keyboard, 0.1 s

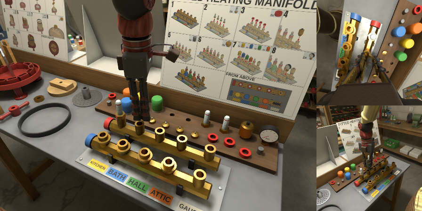R -48 345 437, 1 100 0, 12 0 99, 25. Base. Camera 1322, -1 60 80, 100 2 0

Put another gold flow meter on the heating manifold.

> a3 f2 s1 q1 x8
